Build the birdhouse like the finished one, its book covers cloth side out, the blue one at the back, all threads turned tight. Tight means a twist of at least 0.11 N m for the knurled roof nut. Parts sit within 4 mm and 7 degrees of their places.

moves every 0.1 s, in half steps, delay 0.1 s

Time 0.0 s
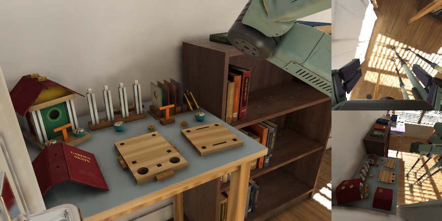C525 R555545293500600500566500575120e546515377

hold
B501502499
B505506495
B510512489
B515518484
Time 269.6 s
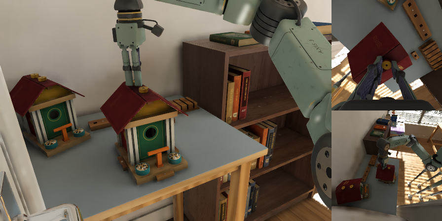C525 R477550419500600500542500591022e562513397

R499500498500622500500
R499500498500622500500e502496499
R500500500500622500500e500504503
R500500500500622500500
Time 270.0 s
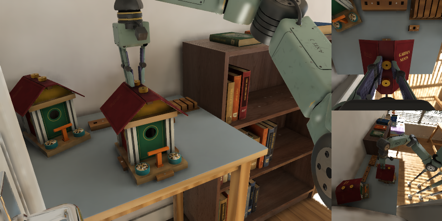C525 R477549419500600500597500525022e562512397

R500500500500622500500e500502500
R500500500500622500500
R500500500500624500500e498506504
R500500500500622500500
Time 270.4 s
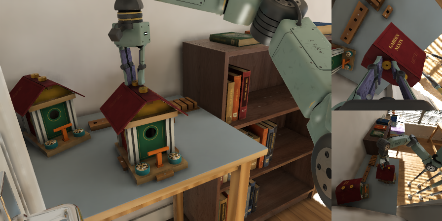C525 R477550419500600500586500449022e562512397

R500500500500622500500
R500500500500614500500e502476487
R500500500500572500500
R500500500500526500500
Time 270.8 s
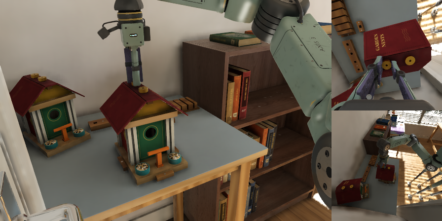C525 R477550419500600500515500401022e562510396

hold
hold
R500500500500450500512
R500500500500400500500e495524512
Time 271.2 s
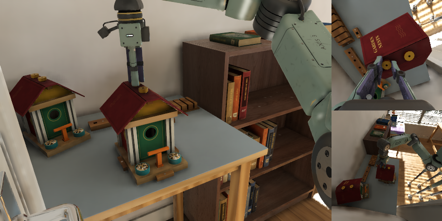C525 R477550419500600500507500400022e562510396

R500500500499380498500
R500500500500376500500e493526514
R500500500500376500500
R500502500500378500500e494522511
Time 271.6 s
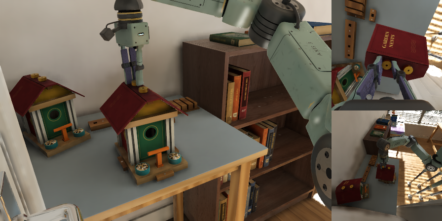C525 R477550419500600500574500433025e561515399

R500502500500378500500
R500500500500376500500e492522509
R500500500500378500500
R500500500502380499500e490516506
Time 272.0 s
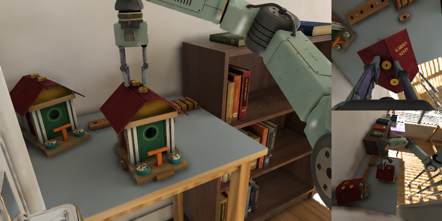C525 R477550419500600500596500527035e560521401

R500500500502376499500e496506501
R500500500500378500500e499494498
R500500500500376500500
R500500500500380500500e498504501
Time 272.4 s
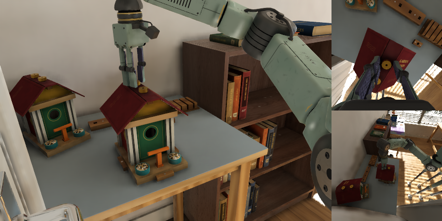C525 R477549419500600500540500592035e559522402

R499502498500376500500e503494497
R500498500500378500500e499494498
R500500500500378500500e497506503
R500502500500378500500e502496499
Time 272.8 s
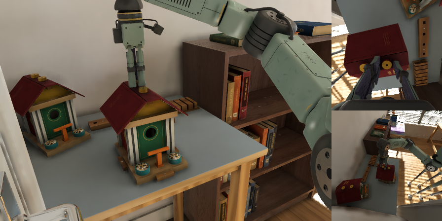C525 R477549419500600500462500593035e559522402

R500500500500376500500e502496499
R500498500500380500500e500500500
R500500500500378500500e502496499
R500502500500376500500e502500499
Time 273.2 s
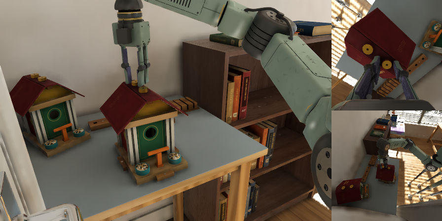C525 R477550419500600500402500518035e559522402

R500500500501378502500e500508503
R500500500500376500500e502498499
R500500500500376500500e500498500
R500498500500386500500
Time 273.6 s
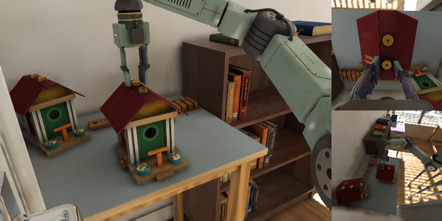C525 R477550419500600500425500434035e559522402

R500500500500428500500
R500502500500474500500
Re503494497
hold
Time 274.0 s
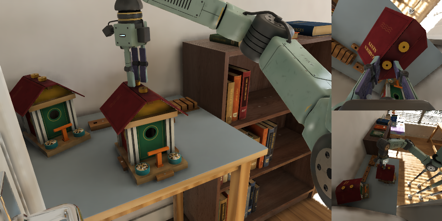C525 R477550419500600500460500408035e559524402

hold
R500498500500550500466
R500498500500600500500e506484495
R500500500500622500500
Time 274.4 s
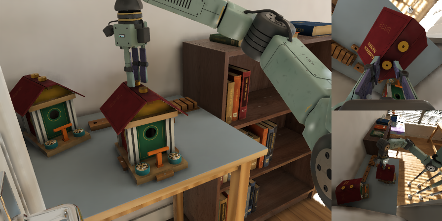C525 R477550419500600500439500421032e560522401

R500500500500622500500e508476491
R500502500500622500500
R500502500500620500500e506474489
R500500500500622500500
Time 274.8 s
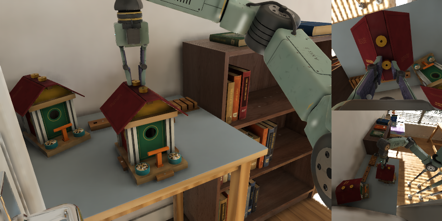C525 R477550419500600500400500497023e561517400

R500500500500624500500e505472488
R500500500500620500500
R500500500500624500500
R500500500500622500500e500494497
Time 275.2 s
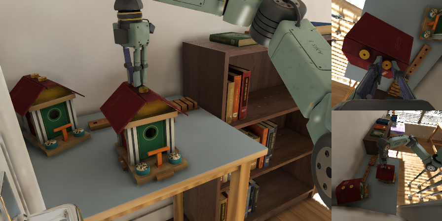C525 R477550419500600500436500577022e562512397

R500500500500622500500e498508504
R500500500500624500500
R500500500500624500500e500502500
R500500500500622500500
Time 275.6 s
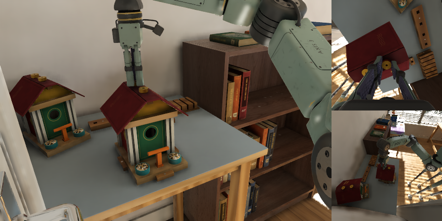C525 R477550419500600500520500598022e562513398

R500500500500622500500e502498499
R500500500500622500500e500504503
R500500500500624500500
R500500500500622500500e500502500
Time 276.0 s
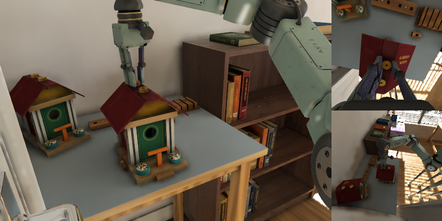C525 R477550419500600500584500555022e562513398

R499500498500624500500
R499500498500622500500e500502500
R500500500500622500500
R500500500500624500500e501508504
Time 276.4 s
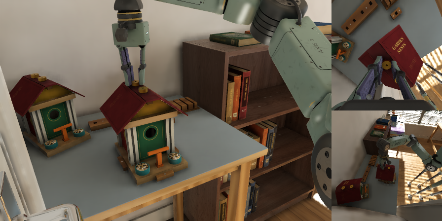C525 R477550419500600500595500470022e562512397

R500500500500622500500
R500500500500622500500
R500500500500614500500
R500500500500572500500
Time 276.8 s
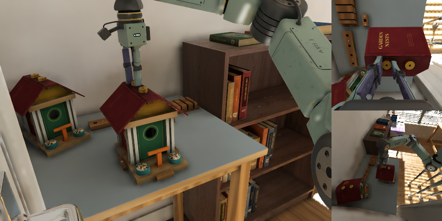C525 R477550419500600500535500406022e562512397

hold
R500500500500506500500
hold
hold
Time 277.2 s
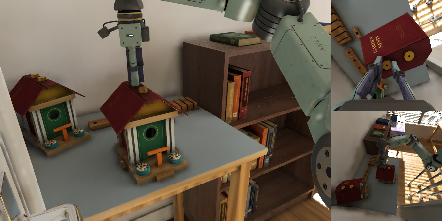C525 R477550419500600500503500400022e562510396

R500500500500450500512e498506504
R500500500500400500500
R500500500500378500500e496526514
R500500500500378500500
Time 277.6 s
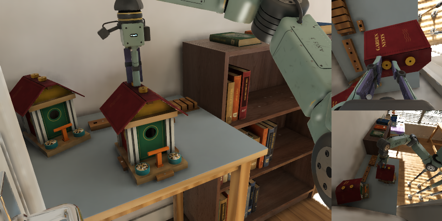C525 R477550419500600500547500412031e562514398

R500500500500376500500e494526511
R500500500500378500500
R500500500500376500500e492522509
R500500500500378500500
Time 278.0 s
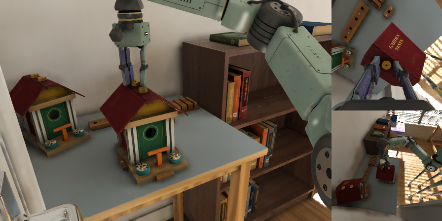C525 R477550419500600500598500482034e561519400

R500500500500378500500e491520508
R500502500502378499500
R500500500502378499500e497500500
R500500500500376500500e502492499
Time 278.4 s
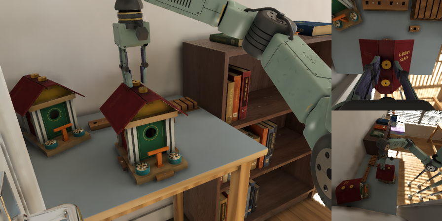C525 R477550419500600500575500566034e559522402

R500498500500380500500
R500502500500378500500e500502500
R500502500500376500500e500492497
R500498500500378500500
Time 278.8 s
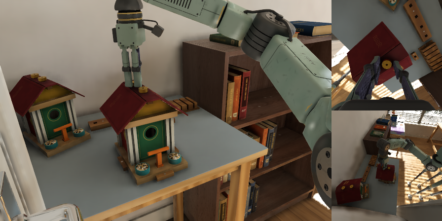C525 R477550419500600500495500600034e560522402

R500500500500378500500e498502501
R500502500500378500500e503492497
R500498500500380500500e502498499
R500500500500378500500e498504501
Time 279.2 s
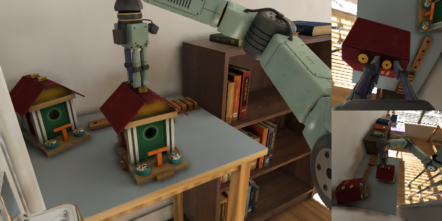C525 R477550419500600500419500559034e559522402

R498502501500378500500e502496499
R500500500500376500500e500500500
R502498499500376500500e500500500
R500500500500378500500e502496499
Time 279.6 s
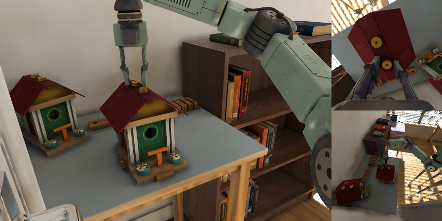C525 R477550419500600500401500484034e559522402

R500500500500380500500e500500500
R500500500500386500500
R500502500500428500500
R500500500500474500500
